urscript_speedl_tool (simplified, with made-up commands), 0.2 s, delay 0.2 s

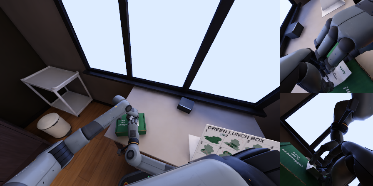R -50 653 313, 7 69 72, -11 -71 69, 24, tips 17 23 123, 25 64 124, 6 64 125, -14 65 120. L -65 669 359, -21 98 -1, -97 -21 -11, 20, tips 17 -28 123, 25 -64 124, 6 -66 125, -14 -65 121. Base. Head -14 46. Camera 1548, 0 72 70, 100 0 0

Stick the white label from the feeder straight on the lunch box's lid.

right: speedl(in_tool([0.000, -0.010, -0.011, 0.00, 0.00, 0.00]), a=5)
right: rq_move(201)
right: set_thumb([-0.002, 0.005, 0.001])
right: set_index([0.000, 0.000, 0.000])
right: set_middle([0.000, 0.000, 0.000])
right: set_ring([0.000, 0.000, 0.000])
left: speedl(in_tool([0.000, 0.000, 0.000, 0.00, 0.00, 0.00]), a=5)
left: rq_move(184)
left: set_thumb([0.000, 0.000, 0.000])
left: set_index([0.000, -0.003, 0.005])
left: set_middle([0.000, 0.000, 0.000])
left: set_ring([0.000, 0.000, 0.000])
set_base([0.000, 0.000, 0.00])
set_head([0.00, 0.00])
